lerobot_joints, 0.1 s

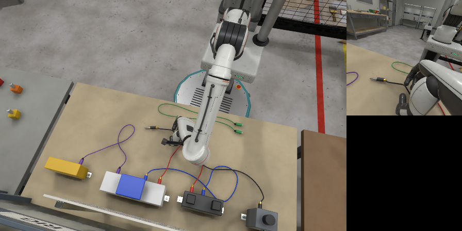R joints -2 51 77 -57 108 156, 595 -118 849, 6 -40 -92, -99 -13 -1, 13, tips 24 42 155, 25 92 156, 8 62 105, -14 58 93, -31 56 84. Torso joints 522. Base. Camera 949 29 1875, -40 -16 -90, -35 94 -1
{"j1.pos": -1.9, "j2.pos": 51.2, "j3.pos": 76.9, "j4.pos": -57.0, "j5.pos": 108.3, "j6.pos": 155.6, "grip.pos": 10, "thumb_x.pos": 24.5, "thumb_y.pos": 42.3, "thumb_z.pos": 154.7, "index_x.pos": 24.7, "index_y.pos": 92.0, "index_z.pos": 156.3, "middle_x.pos": 8.4, "middle_y.pos": 62.0, "middle_z.pos": 105.5, "ring_x.pos": -13.9, "ring_y.pos": 57.5, "ring_z.pos": 93.3, "little_x.pos": -30.7, "little_y.pos": 55.7, "little_z.pos": 84.3, "t1.pos": 522.1, "forward.pos": 0.0, "left.pos": 0.0, "turn_left.pos": 0.0}

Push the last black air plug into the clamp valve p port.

{"j1.pos": -0.7, "j2.pos": 51.1, "j3.pos": 76.4, "j4.pos": -58.0, "j5.pos": 108.6, "j6.pos": 154.6, "grip.pos": 10, "thumb_x.pos": 24.6, "thumb_y.pos": 42.1, "thumb_z.pos": 154.1, "index_x.pos": 25.0, "index_y.pos": 91.6, "index_z.pos": 156.3, "middle_x.pos": 8.3, "middle_y.pos": 62.3, "middle_z.pos": 105.9, "ring_x.pos": -13.9, "ring_y.pos": 57.6, "ring_z.pos": 93.5, "little_x.pos": -29.9, "little_y.pos": 55.7, "little_z.pos": 84.2, "t1.pos": 522.1, "forward.pos": 0.1, "left.pos": 0.0, "turn_left.pos": 0.0}
